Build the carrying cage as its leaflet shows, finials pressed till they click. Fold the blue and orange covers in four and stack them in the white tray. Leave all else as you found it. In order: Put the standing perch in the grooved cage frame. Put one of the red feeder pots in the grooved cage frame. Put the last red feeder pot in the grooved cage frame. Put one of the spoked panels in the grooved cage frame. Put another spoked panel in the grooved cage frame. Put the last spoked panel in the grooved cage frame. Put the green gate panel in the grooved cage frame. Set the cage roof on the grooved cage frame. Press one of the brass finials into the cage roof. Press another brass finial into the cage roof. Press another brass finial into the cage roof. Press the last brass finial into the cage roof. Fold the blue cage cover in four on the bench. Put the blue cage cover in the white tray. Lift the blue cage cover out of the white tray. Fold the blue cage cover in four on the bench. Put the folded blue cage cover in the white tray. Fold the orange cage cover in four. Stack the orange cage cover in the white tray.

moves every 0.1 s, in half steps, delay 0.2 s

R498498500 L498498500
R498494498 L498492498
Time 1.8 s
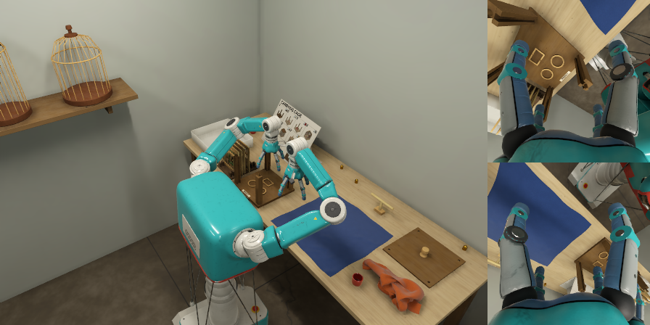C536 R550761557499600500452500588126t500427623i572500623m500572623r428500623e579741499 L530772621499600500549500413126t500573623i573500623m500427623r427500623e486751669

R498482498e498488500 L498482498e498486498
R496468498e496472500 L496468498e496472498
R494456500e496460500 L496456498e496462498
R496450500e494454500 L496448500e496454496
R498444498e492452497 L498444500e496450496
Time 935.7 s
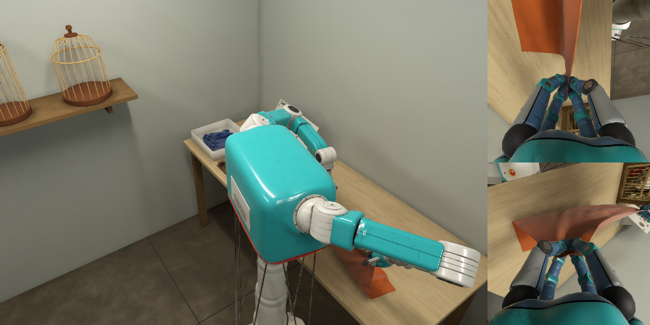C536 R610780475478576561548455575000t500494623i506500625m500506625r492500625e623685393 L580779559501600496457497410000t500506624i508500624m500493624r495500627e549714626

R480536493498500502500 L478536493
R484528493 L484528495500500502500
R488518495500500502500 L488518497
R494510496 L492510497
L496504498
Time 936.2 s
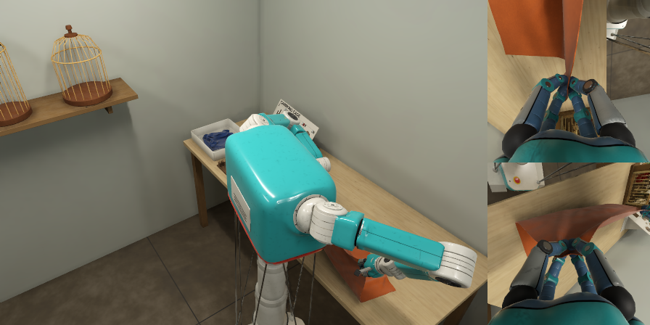C536 R605789473476576560549456575000t500494623i506500625m500506625r492500625e625691396 L575788557499600496457496410000t500506624i508500624m500493624r495500627e547720625

L498500500
R498498500
L498498502500500502500
hold
hold
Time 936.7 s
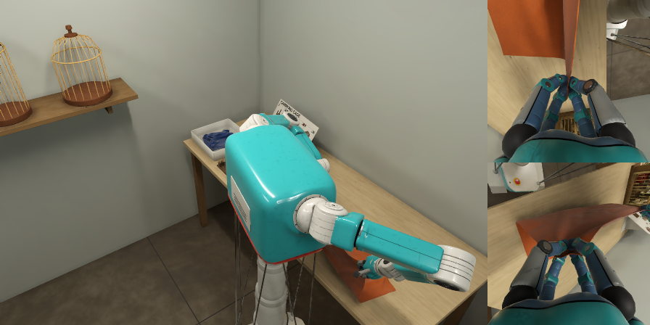C536 R605790473476576560550456575000t500494623i506500625m500506625r492500625e625692396 L575789557498600496457496410000t500506624i508500624m500493624r495500627e547720625

hold
hold
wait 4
R502498500498500502500 L502498500
R506498500 L508498501498500502500
R512500503498500502500 L518500503
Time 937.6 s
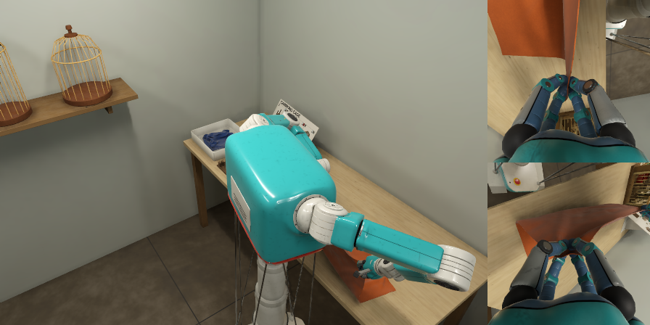C536 R605790473476577560550457575000t500494623i506500625m500506625r492500625e625692396 L575789557498600496457495410000t500506624i508500624m500493624r495500627e547720625

R518502505496500504500 L524502508498500504500
R524506506494500506500 L531506510498500506500
R528510508494500508500 L541510511497500508500
R533512510494500508500 L547514511497500510500
R535516510494500508500 L547516513495500510500
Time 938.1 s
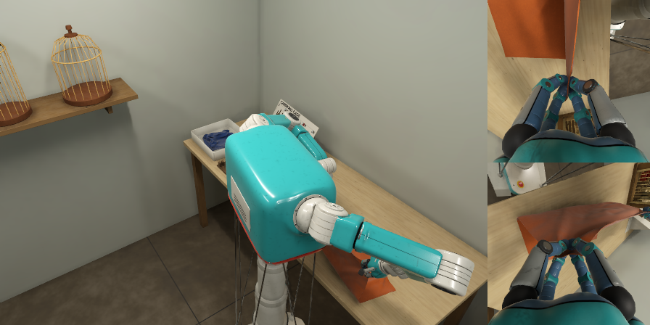C536 R611792474472578556552463577000t500494623i506500625m500506625r492500625e624696395 L583791559493600494458491410000t500506624i508500624m500493624r495500627e550719623

R535518510492500507500 L547518513495500510500
R537520510492500507500 L547520515496500508500
R537522510494498508500 L545522513497500508500
R535526510494498508500 L541526513497500510500
R531528510492500507500e510528537 L539528513497500508500
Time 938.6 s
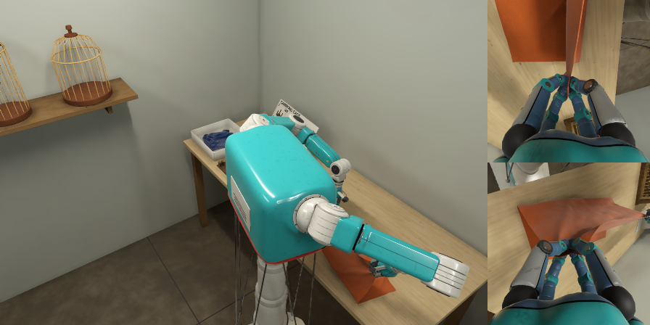C536 R621798477466579551553472580000t500494623i506500624m500506625r492500625e625704400 L595797563485598490459484410000t500506624i508500624m500493624r495500627e555721618

R529526510494500506500e510524537 L533528512497500508500
R526524508494500506500 L528524508498500506500
R520520503 L522518505498500504500
R512512503498500502500 L514512505500500502500
R506506502498500502500 L506506502
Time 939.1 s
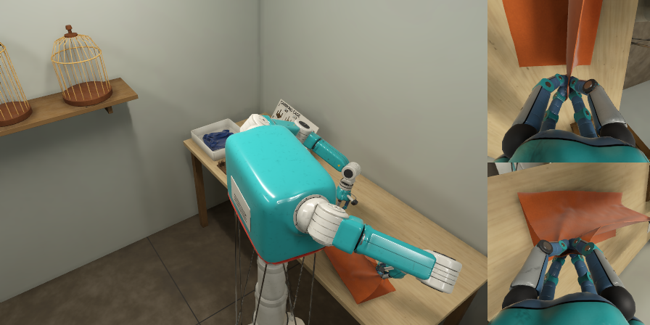C536 R628805480462580546554479581000t500494623i506500624m500506625r492500625e627711408 L604804565478597488460479411000t500506624i508500624m500493624r495500627e560724611

hold
L498498500500500500500
hold
hold
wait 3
R498496498 L498496500
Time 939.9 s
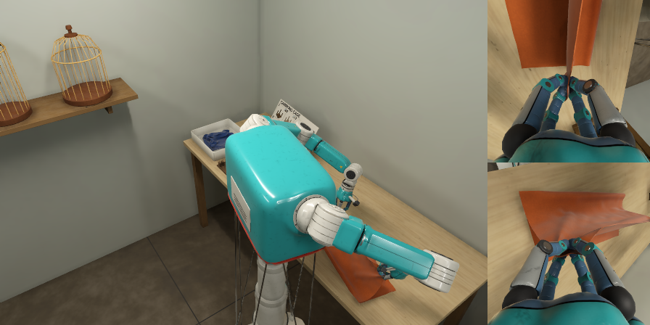C536 R629807480461580545555481581000t500494623i506500624m500506625r492500625e627712409 L605805565477597488460479411000t500506624i508500624m500493624r495500627e561725610

Re502502496 Le502504504
R498496500e504504494 Le501510508
Re504506492 L498496500e501514510
Re505506490 Le501514510
Re503508490 Le501516512
Re503508488 Le501520512
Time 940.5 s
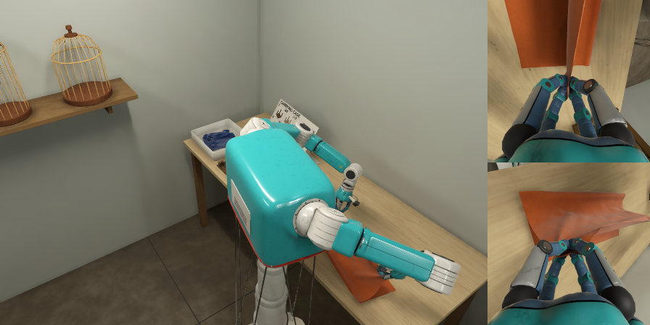C536 R629806480461580545555481581000t500494623i506500624m500506625r492500625e628713408 L605805565478597488460479411000t500506624i508500624m500493624r495500627e561727612

Re503510488 Le501520512
Re503510488 Le501520510
R498496500e501510490 Le501520510
Re501510490 Le501520510
Re501510490 Le501520508
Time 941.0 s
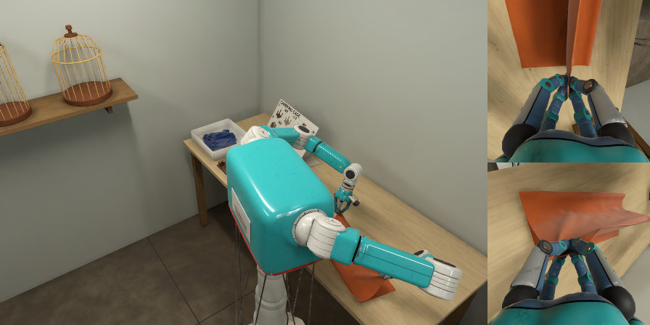C536 R629806480461580545555481581000t500494623i506500624m500506625r492500625e628715405 L605805566478597488460479411000t500506624i508500624m500493624r495500627e561733615

R498498498e499510492 L498498498e502518506
Re498508494 Le502514504
Re500508496 Le502510504
hold
hold
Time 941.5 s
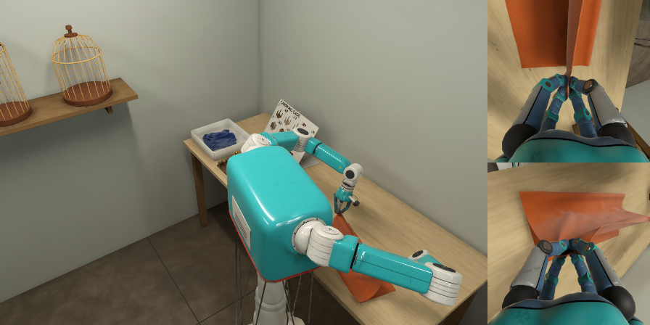C536 R629806480461580545555481581000t500494623i506500624m500506625r492500625e628718403 L605805565477597488460479411000t500506624i508500624m500493624r495500627e562737617

hold
hold
L498500500
hold
hold
R494496498 L496494500
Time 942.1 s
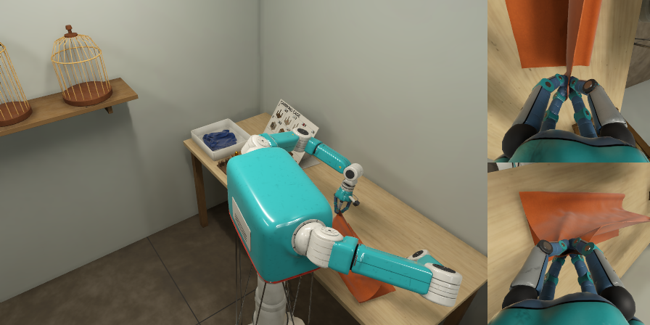C536 R629806480461580545555481581000t500494623i506500624m500506625r492500625e628718403 L605805565477597488460479411000t500506624i508500624m500493624r495500627e562737617

R490492497500500498500 L492492497
R486484495502500496500 L484486497500500498500
R480478493504500496500 L478480495502500496500
R472470492504500494500 L470472492502500494500
R467466490504500494500 L463468490503500492500
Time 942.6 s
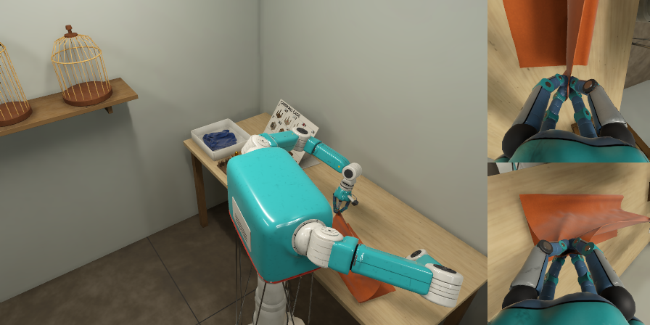C536 R627804479463580547554478581000t500494623i506500624m500506625r492500625e627716400 L603803565479597488460480411000t500506624i508500624m500493624r495500627e560736619

R461466487504500492500 L459466489504500492500
R457466485507500490500 L455466487504500492500
R455466485507500490500 L453466485503500490500
R453466483505500490500 L451468487503500490500
R449468483505500490500e481458479 L449470487505500490500
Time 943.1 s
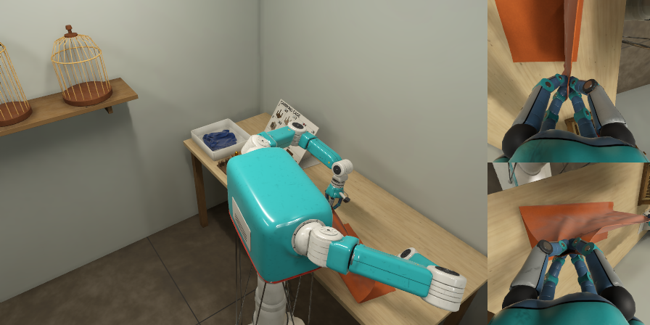C536 R617795476469580551553470580000t500494623i506500624m500506625r492500625e623707392 L592795562487599491458486410000t500506624i508500624m500493624r495500627e555731624

R449472483505500488500 L451472485505500488500
R449480483503500488500 L455480485505500488500
R449490483503498490500e487486487 L457490485505500490500
R453504485503498492500e487512479 L461498487502500494500
R459514485502500494500 L467504490502500494500
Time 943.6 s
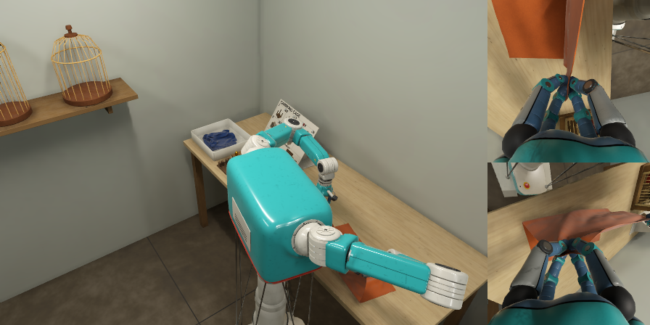C536 R602790471477581554548461578000t500494623i506500624m500506625r492500625e618698388 L579789558497600495457495410000t500506624i508500624m500493624r495500627e552729627

R467518488502500494500 L474508492
R475518490r535500471 L480508493500500496500
R482514495500500496500 L488506495
R488508495 L492504497502500498500
hold
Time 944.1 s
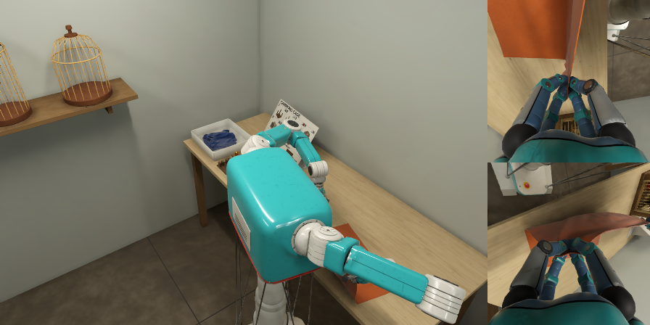C536 R595794469480581555547459578000t500494623i506500624m500506625r492500625e616706383 L574791556501600496457497410000t500506624i508500624m500493624r495500627e551732627

hold
R500498500
hold
hold
hold
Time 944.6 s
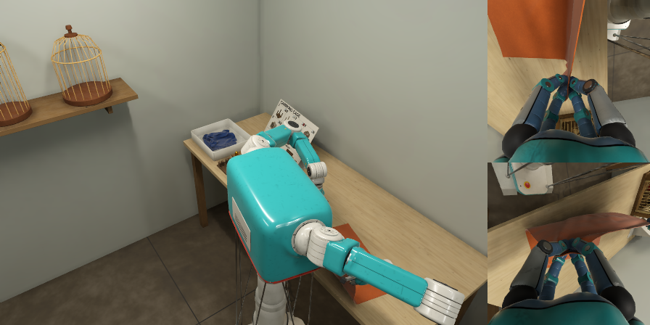C536 R595795469480581555547458578000t500494623i506500624m500506625r492500625e616707382 L574792556501600497457498410000t500506624i508500624m500493624r495500627e551732627

hold
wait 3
R502498500 L502500500
R504500500498500502500 L508500503498500502500
R510504503498500504500 L516502505498500504500
R518506505498500506500 L524504508498498506500
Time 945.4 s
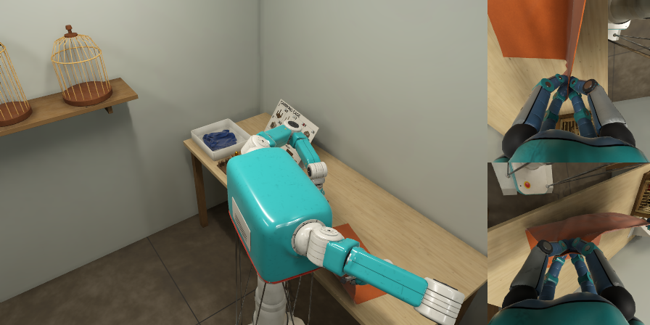C536 R595795469480581555547459578000t500494623i506500624m500506625r492500625e616706383 L575792556500600496457497410000t500506624i508500624m500493624r495500627e551732627

R526508508495500510500 L531508510497498510500
R534512508493500510500 L537510512497500512500
R539514511493500510500e520504531 L543514513495500512500
R541516513493500512500 L545516513495500510500
R541518511493500512500 L543516513497500508500
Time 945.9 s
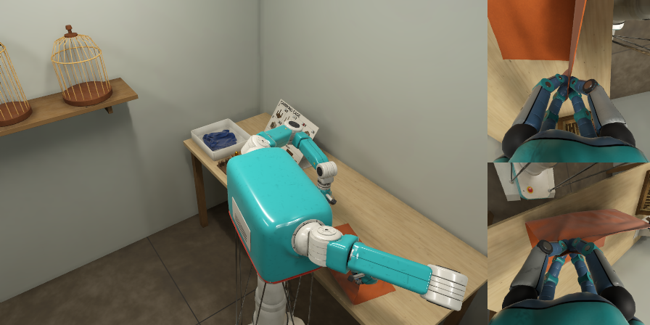C536 R603798471474582551550466580000t500494622i506500624m500506625r492500625e622704391 L583795559491599493458490410000t500506624i508500624m500493624r495500627e553732626

R543520513495500510500 L543518515497500508500
R545522515495500510500 L543520515497500508500
R545522515493500510500 L541522515498500506500
R545524513494500508500 L541524513498500506500
R545524515496498508500 L539526513498500506500
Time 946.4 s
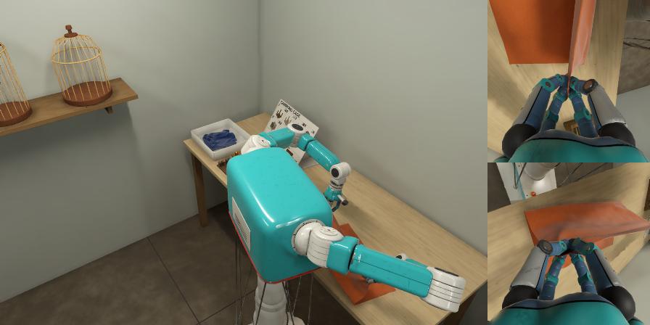C536 R615805475465581547553476581000t500494622i506500624m500506625r492500625e625713396 L595801562484598490459484410000t500506624i508500624m500493624r495500627e557735622

R543526513496498508500e514528531 L537528512498500506500
R541526513494500508500 L537528512498500506500
R539526513494500506500 L537530512
R537528512496500506500 L537532512500500504500
R537532510496500506500 L535536510500500504500
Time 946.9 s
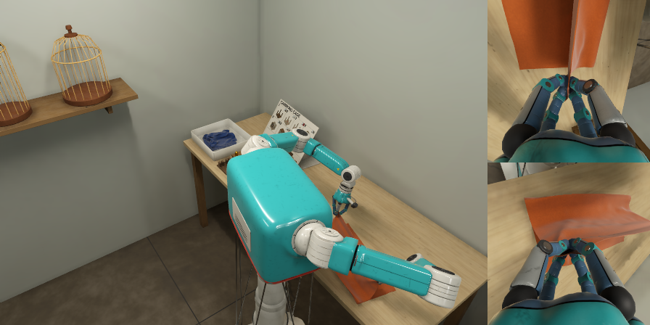C536 R627813479459581542554484583000t500494622i506500624m500506625r492500625e628721404 L606809566479597488460480411000t500506624i508500624m500493624r495500627e562739616

R537532510494500504500 L533538510500500504500
R537532512494498504500 L533538510
R537530512496498504500 L533536510498500502500
R533530510496500504500 L529534510
R530526508496500504500 L526532508
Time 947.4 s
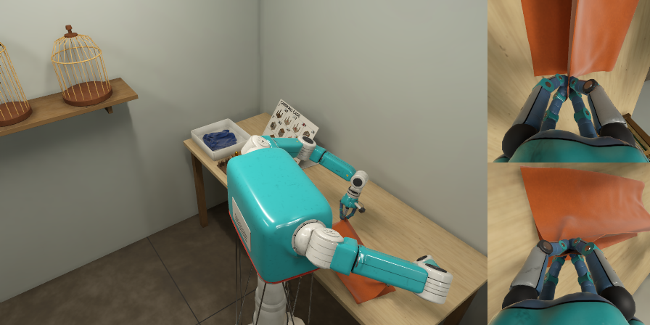C536 R637822482455581538553490584000t500494622i506500624m500506625r492500625e630732415 L616820568475596487461478411000t500506624i508500624m500493624r495500627e567744607

R524522506 L520528507
R520518505498500502500 L516522505
R512510503 L510512503
R506504502 L504506502
R502500500
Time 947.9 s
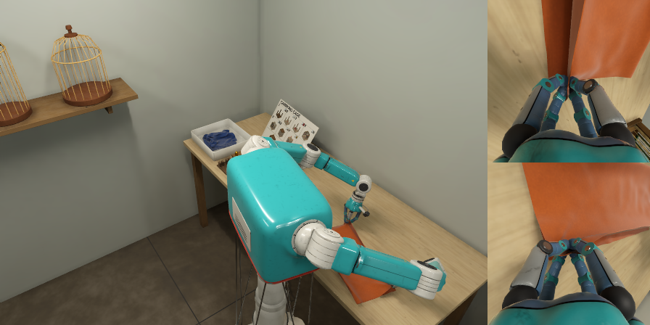C536 R643828484453580536554494584000t500494622i506500624m500506625r492500625e629739423 L621827570475596487461477411000t500506624i508500624m500493624r495500627e570747599

hold
L498498500
L500498500
hold
hold
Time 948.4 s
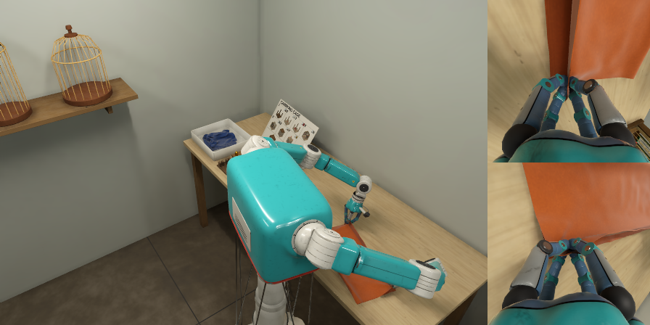C536 R643828484453580536554493584000t500494622i506500624m500506625r492500625e629740424 L622828570475596487460478411000t500506624i508500624m500493624r495500627e571748598

hold
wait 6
R502500500 L498500500
R506502502 L500502502
R510506503 L502508502
R514510505 L504514502502500500500
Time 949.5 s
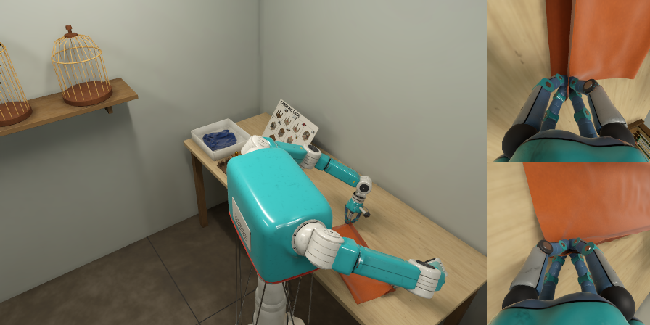C536 R644829484453580536554493584000t500494622i506500624m500506625r492500625e629740424 L622828570475596487460478411000t500506624i508500624m500493624r495500627e571748598

R518512505 L504516502
R518510505 L504514502
R512506503 L502510502
R506502502 L500506500
R502500500
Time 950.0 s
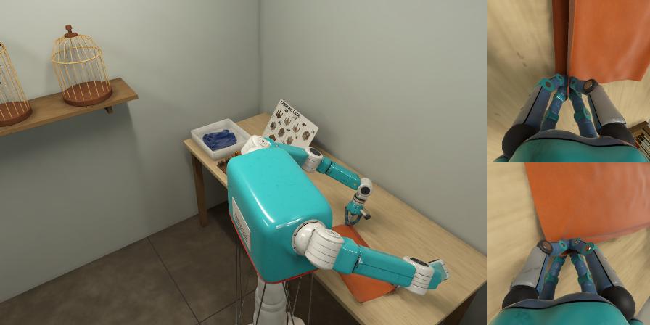C536 R648832486453580536554494584000t500494622i506500624m500506625r492500625e628745431 L623832571475596488460478411000t500506624i508500624m500493624r495500627e572750593

R500498500500500502500
hold
hold
hold
Rt500518487i471500476m500469475r531500475 L500498500t500478485i471500477m500530476r534500473
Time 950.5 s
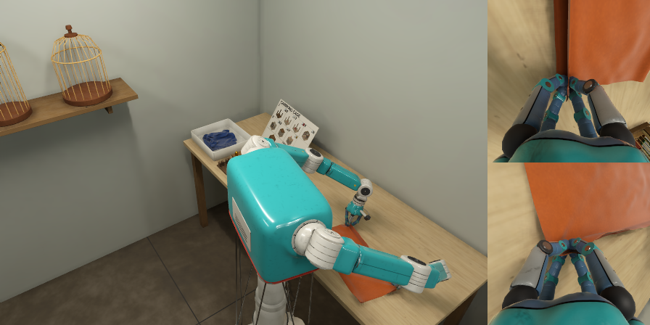C536 R649833486452580536554494584000t500494622i506500624m500506625r492500625e627746433 L623833571475596488460478411000t500506624i508500624m500493624r495500627e572750593

R500496498500500498500t500505495i488500489m500487488r515500488 Lt500493493i486500489m500513489r516500487
R502494500t500489499i508500497m500509497r493500496 L502496500t500510498i507500497m500492497r492500495
Rt500484501i516500499m500517498r486500498 L502496502t500514500i514500499m500484499r481500498
R502492500t500482502i517500500m500518499r484500499 Lt500517500i516500500m500483500r478500498
Rt500490501r488500501 L502496500t500511501i512500501m500486501r483500498
R502492500t500497501i506500501m500505501r495500501 Lt500504500i505500501m500495501r494500499
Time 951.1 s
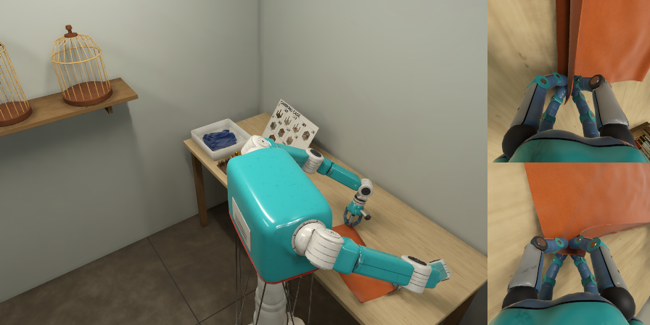C536 R649832486453580536554494584019t500483622i515500622m500515622r485500622e627745432 L624833572475596488461478411018t500516623i515500622m500485622r486500624e573750592

Ri501500501 L502496500
R500494502 Lm500502500r502500501
R500494502t500501500m500499500 L500496500i499500500
Lm500501500
hold
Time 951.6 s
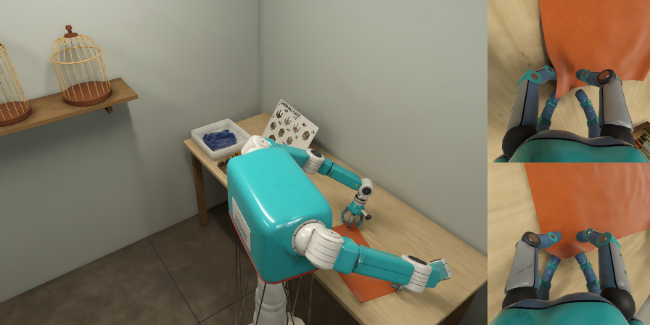C536 R650831486453580536554494584033t500477624i523500623m500523623r477500623e628745433 L625833572475596488460478411033t500523623i523500623m500477623r476500623e573750591

hold
R504494498500500496500 L502492502500500496500
R510488499498498494500e506486502 L506488504500500494500
R512486497e504484506 L506486506502500494500
R512486497500500496500 L506486504502500494500
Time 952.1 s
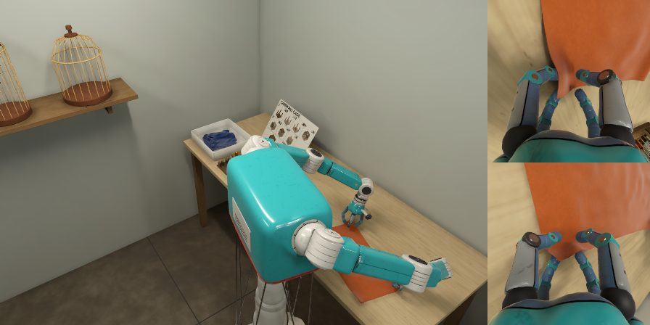C536 R652830486454581536553493584033t500477623i523500623m500523623r477500623e628744433 L625832572477597488460479411032t500523623i523500623m500477623r477500623e573749592

R512486497500500494500 L506486504502500494500
R512486497500498494500 L506486504502500494500
R512486497498498494500 L506486504502500494500
R510488497 L506488506
R506492498500500498500 L504492502500500498500
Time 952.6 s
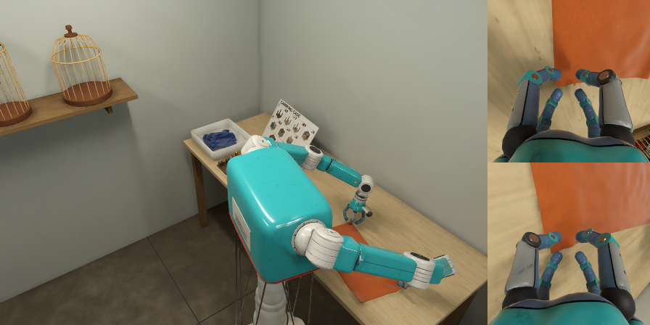C536 R655828486458584535552491585033t500477623i523500623m500523623r477500623e629741432 L628829574482598490459484410032t500523623i523500623m500477623r477500623e572747596

L500496498500500498500
R498496500
R498496500
R498492500500498498500t500496500i504500500m500503500r496500500 L496494500500498500500t500504500i504500500m500496500r496500500
R498476500499490488500t500489500i511500500m500510500r489500500 L492474496504488496500t500511500i511500500m500489500r489500500
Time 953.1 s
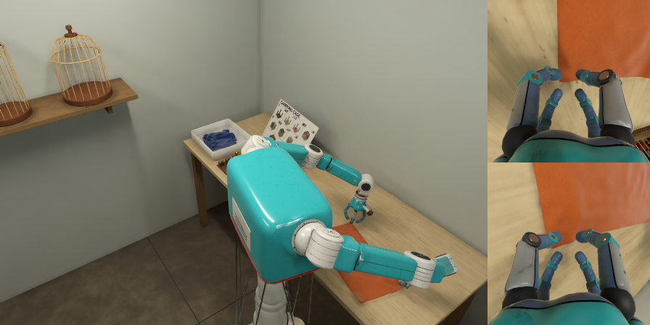C536 R656827486458584535552490585033t500477623i523500623m500523623r477500623e629740432 L628828574484598490459484410032t500523623i523500623m500477623r477500623e572747596

R496456500498482476500m500510500r490500500 L484452493508478493500
R492444501498478472500 L481440491508472493500
R490446503498476472500 L481442489508470493500
R492454503496476472500e509434485 L483450489508472493500
R492458503498476474500e507438490 L483458489508472493500
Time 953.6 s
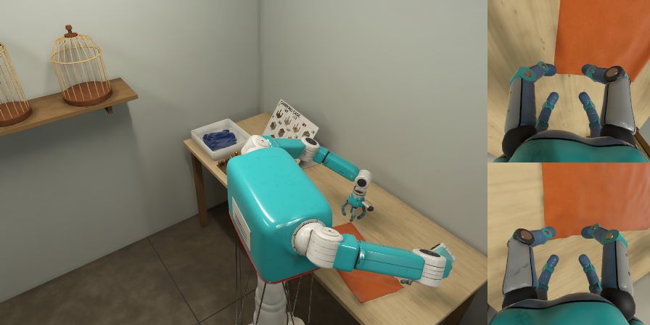C536 R656817486470591528535483592053t500467623i533500623m500533623r467500623e633727425 L625817572490599494476492403053t500534623i533500623m500467623r467500623e568741607

R492464503499474480500 L481464489508470495500
R492470503499470484500 L481468487504468496500
R494474504499466486500 L483472487502466498500
R494476506499464490500 L485474487502466500500
R492476507501464492500 L485476485502466500500
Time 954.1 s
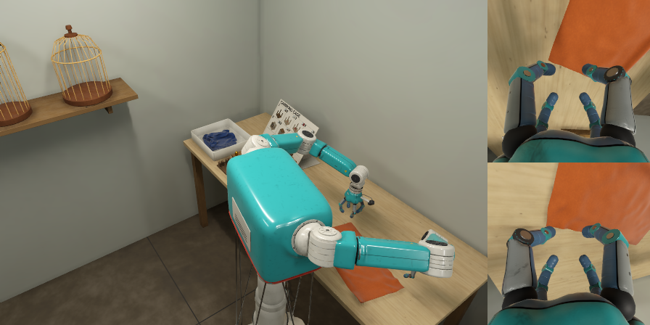C536 R655809487482596521506480598054t500466623i534500623m500533623r466500623e634716424 L621809569496600498504498400054t500534623i534500623m500466623r466500623e566736613

R489476509501466490500 L483476485500466498500
R490476507501466490500e501478508 L483476485500466498500
R489476509499464490500 L483478485502468500500
R489480511499464490500 L485480483502468500500
R489482511501466490500 L485482481500466500500
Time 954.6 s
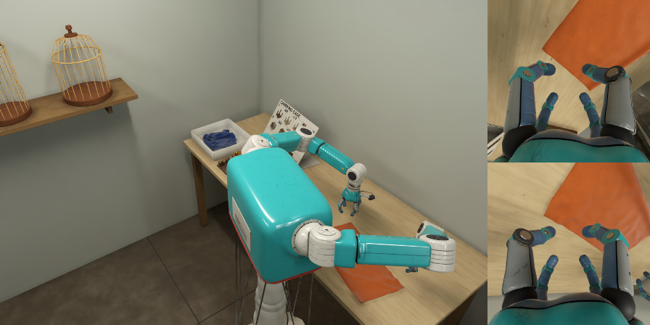C536 R653803489484597516472480594054t500466623i534500623m500533623r466500623e634711426 L617803565497600498535499406054t500534623i534500623m500466623r466500623e565735614

R489482511501466490500 L483482481500466498500
R489480513499466490500 L483482481502466498500
R487482513499464490500 L485484481502466500500
R487486513501464490500 L485486481502468500500
R487488513501466490500e499484512 L485486479500468498500
